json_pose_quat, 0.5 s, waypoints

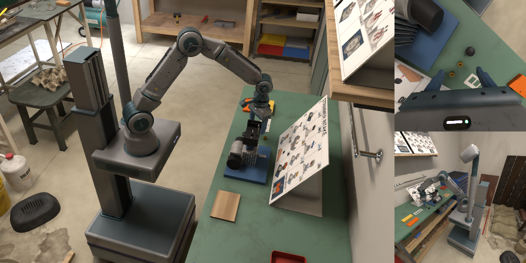R 542 219 71, 0 0 -100, -68 73 0, 78. Base. Camera 621 -967 987, -23 74 -63, 96 30 0
{"arm": {"position": [0.542, 0.219, 0.071], "rotation": [0.001, 0.364, -0.931, -0.001], "gripper": 0.078}, "base": [0.000, 0.000, 0.000]}

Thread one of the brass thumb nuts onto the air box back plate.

{"arm": {"position": [0.542, 0.220, 0.062], "rotation": [0.000, 0.389, -0.921, -0.001]}, "base": [0.000, 0.000, 0.001]}
